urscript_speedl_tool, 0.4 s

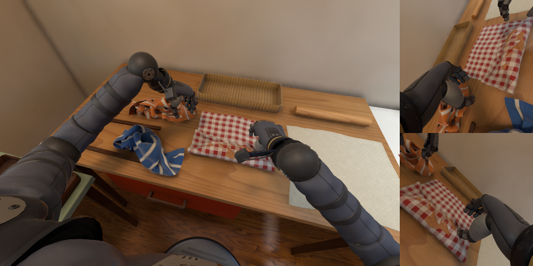R 176 458 320, 0 96 29, 0 -29 96, 45, tips 14 17 125, 21 77 125, 4 77 126, -13 78 122, -28 79 109. L -56 440 439, -4 100 -3, -81 -5 -58, 41, tips 15 -19 124, 21 -75 125, 4 -75 126, -13 -76 122, -27 -77 110. Base. Head 15 52. Camera 1409, 0 79 62, 100 0 0

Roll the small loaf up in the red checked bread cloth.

speedl(in_tool([0.063, -0.031, -0.004, -0.28, 0.00, 0.08]), a=5) # right
rq_move(96) # right
set_thumb([0.002, -0.013, 0.000]) # right
set_index([0.000, 0.013, 0.000]) # right
set_middle([0.000, 0.012, 0.000]) # right
set_ring([0.000, 0.012, -0.002]) # right
set_little([-0.001, 0.015, 0.000]) # right
speedl(in_tool([-0.042, 0.023, -0.006, 0.10, -0.01, 0.18]), a=5) # left
rq_move(123) # left
set_thumb([0.000, 0.007, 0.000]) # left
set_index([0.000, -0.008, 0.000]) # left
set_middle([0.000, -0.005, 0.000]) # left
set_ring([0.000, -0.006, 0.000]) # left
set_little([0.000, -0.008, 0.000]) # left
set_base([0.000, 0.000, 0.000])
set_head([0.00, 0.00])
